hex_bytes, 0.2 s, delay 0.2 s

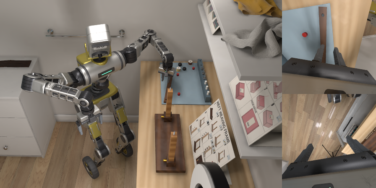R -267 1149 975, 0 100 0, 79 0 61, 110. L 178 1314 1555, -3 100 8, -93 -6 37, 31. Base. Camera 1437, 0 68 73, 100 0 0

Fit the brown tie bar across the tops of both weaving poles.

8008008008008008000006BA7B889F83A849751B6C800800800
